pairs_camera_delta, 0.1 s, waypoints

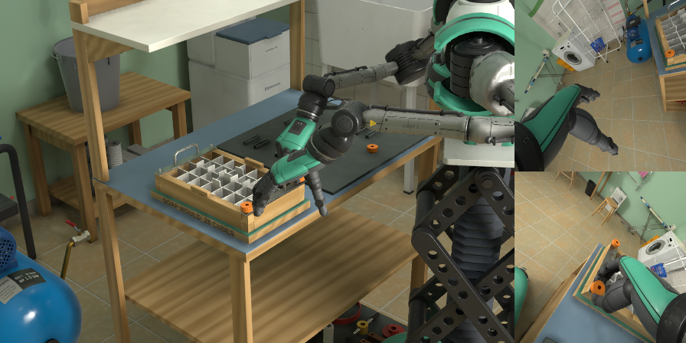R 102 8 1989, 4 88 47, -64 39 -67, 23, tips 13 28 124, 24 66 125, 7 66 125, -10 40 59, -21 40 53. L 65 67 1507, 3 88 47, 97 8 -21, 96, tips 15 12 123, 21 -106 124, 4 -106 125, -13 -107 122, -28 -104 102. Base. Camera 1833, -3 -88 -47

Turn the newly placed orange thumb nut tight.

R: position x=+0 y=+1 z=-1 rotation rx=+0.6 ry=+15.2 rz=+8.6 grip=-15 thumb thumb_x=+2 thumb_y=+11 thumb_z=-3 index index_x=-1 index_y=-4 index_z=-1 middle middle_x=-1 middle_y=-5 middle_z=-1 ring ring_x=+0 ring_y=+0 ring_z=+0 little little_x=+0 little_y=+1 little_z=-1 | L: position x=-1 y=+1 z=-1 rotation rx=-0.1 ry=+0.1 rz=-0.2 | base forward=+0 left=-1 turn_left=+0.0
